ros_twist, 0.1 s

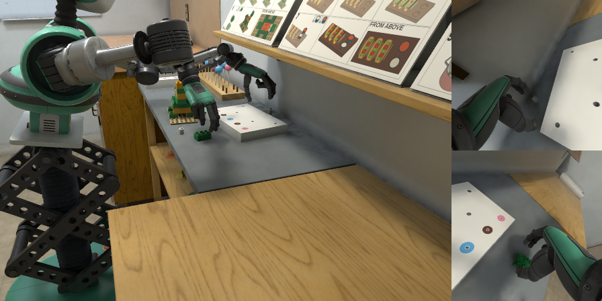R 456 -158 867, 6 1 -100, 24 -97 0, 52, tips 15 13 124, 23 80 126, 6 80 125, -10 40 66, -21 39 59. L 715 26 883, 15 -16 -97, -75 62 -22, 69, tips 15 -5 124, 24 -89 125, 6 -89 125, -10 -40 66, -21 -39 60. Base. Camera 162 -1233 1267, 29 87 -40, 95 -32 -1

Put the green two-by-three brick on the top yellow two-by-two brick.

right_twist: {linear: {x: -0.031, y: 0.003, z: -0.016}, angular: {x: -0.05, y: 0.12, z: -0.14}}
right_gripper: {position: 0.052}
right_thumb: {thumb_x: 0.000, thumb_y: 0.000, thumb_z: 0.000}
right_index: {index_x: 0.000, index_y: 0.000, index_z: 0.000}
right_middle: {middle_x: 0.000, middle_y: 0.000, middle_z: 0.000}
right_ring: {ring_x: 0.000, ring_y: 0.000, ring_z: 0.000}
right_little: {little_x: 0.000, little_y: 0.000, little_z: 0.000}
left_twist: {linear: {x: 0.026, y: -0.029, z: -0.059}, angular: {x: 0.23, y: 0.29, z: 0.05}}
left_gripper: {position: 0.068}
left_thumb: {thumb_x: 0.000, thumb_y: 0.000, thumb_z: 0.000}
left_index: {index_x: 0.000, index_y: 0.000, index_z: 0.000}
left_middle: {middle_x: 0.000, middle_y: 0.000, middle_z: 0.000}
left_ring: {ring_x: 0.000, ring_y: 0.000, ring_z: 0.000}
left_little: {little_x: 0.000, little_y: 0.000, little_z: 0.000}
cmd_vel: {linear: {x: 0.000, y: 0.000}, angular: {z: 0.00}}
